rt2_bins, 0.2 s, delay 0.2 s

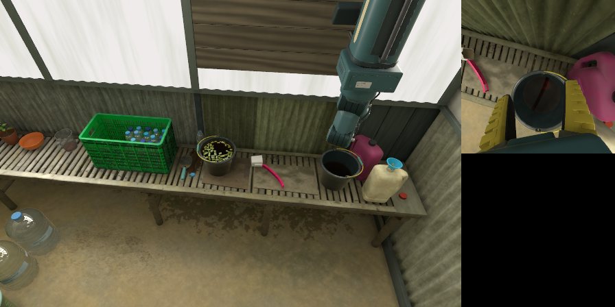R 357 -161 363, 23 13 -96, 50 -86 0, 85. Base. Camera -970 398 1520, 69 8 -72, 11 -99 0

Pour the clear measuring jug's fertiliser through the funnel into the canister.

0 131 171 126 122 135 165 30 128 128 128
